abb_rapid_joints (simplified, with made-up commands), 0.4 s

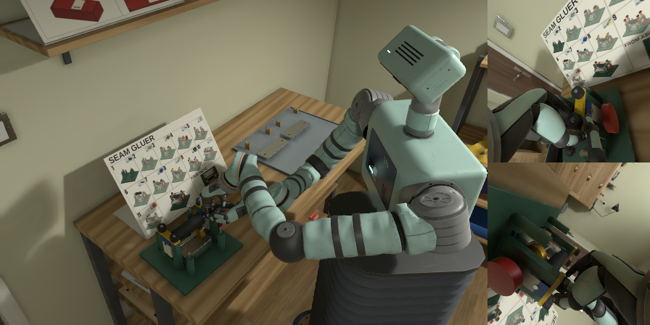R joints 23 19 -43 110 -17 -69 -2, 518 -95 150, 81 -53 -24, 55 84 0, 22, tips 13 16 104, 13 63 105, 5 36 63. L joints 77 12 -69 77 66 -96 104, 523 -96 155, 0 0 -100, -100 9 0, 22, tips 13 -16 104, 12 -63 106, 5 -36 62. Torso joints 312. Base. Camera 463 763 992, -3 -79 -61, -100 4 0
T_ROB_R: MoveAbsJ [22.6,18.6,-43.1,109.9,-17.1,-68.9,-2.1], v10, fine, tool0;
T_ROB_R: g_MoveTo 21.6;
T_ROB_R: Set_thumb [12.8,15.6,104.2];
T_ROB_R: Set_index [12.6,63.2,105.4];
T_ROB_R: Set_middle [5.0,36.4,62.7];
T_ROB_L: MoveAbsJ [77.5,11.6,-68.7,76.7,65.7,-96.1,104.4], v10, fine, tool0;
T_ROB_L: g_MoveTo 21.5;
T_ROB_L: Set_thumb [13.0,-15.6,104.4];
T_ROB_L: Set_index [12.3,-63.1,105.6];
T_ROB_L: Set_middle [5.5,-36.2,61.8];
Set_torso [311.6];
Set_base [0.0,0.0,0.0];

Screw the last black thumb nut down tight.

T_ROB_R: MoveAbsJ [26.2,35.3,-47.1,113.8,-8.8,-49.2,-5.5], v200, fine, tool0;
T_ROB_R: g_MoveTo 21.5;
T_ROB_R: Set_thumb [12.1,14.7,104.1];
T_ROB_R: Set_index [13.2,62.7,105.4];
T_ROB_R: Set_middle [4.7,36.6,62.8];
T_ROB_L: MoveAbsJ [78.6,5.5,-67.7,69.8,69.2,-110.1,124.7], v80, fine, tool0;
T_ROB_L: g_MoveTo 20.9;
T_ROB_L: Set_thumb [12.9,-15.8,104.4];
T_ROB_L: Set_index [12.6,-63.7,105.6];
T_ROB_L: Set_middle [5.5,-36.3,62.0];
Set_base [-0.2,0.0,0.0];
